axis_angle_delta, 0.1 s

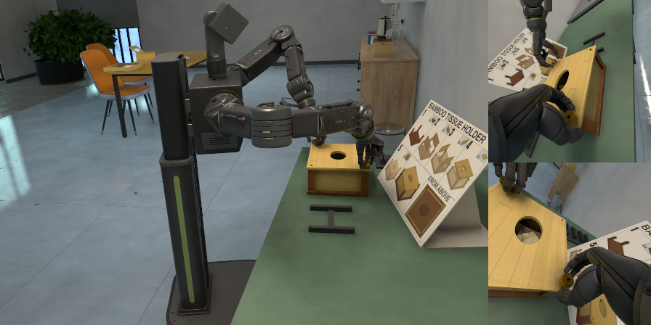R 483 -255 111, 0 -1 -100, 68 73 -1, 31, tips 12 17 104, 20 61 106, 5 62 105, -8 34 52, -18 33 48. L 372 -23 110, -1 3 -100, -52 85 3, 32, tips 13 -17 104, 20 -62 105, 5 -62 105, -9 -34 53, -19 -34 48. Base. Camera 111 -1396 592, 1 93 -37, 100 -3 -6

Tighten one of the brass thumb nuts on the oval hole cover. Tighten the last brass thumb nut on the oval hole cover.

right position: 0.2 0.1 0.0; rotation: 0.02 0.00 1.00 33.5; gripper: 2.5; thumb: 0.0 0.5 0.0; index: 0.0 -0.6 0.0; middle: 0.0 -0.5 0.0; ring: 0.0 0.0 0.4; little: 0.0 0.0 0.2
left position: 0.2 -0.2 0.1; rotation: -0.02 -0.03 1.00 34.0; gripper: 2.7; thumb: 0.0 -0.4 0.0; index: 0.0 0.4 0.0; middle: 0.0 0.5 0.0; ring: 0.0 0.0 0.1; little: 0.1 0.1 0.2
base: 0.0 0.0 0.0
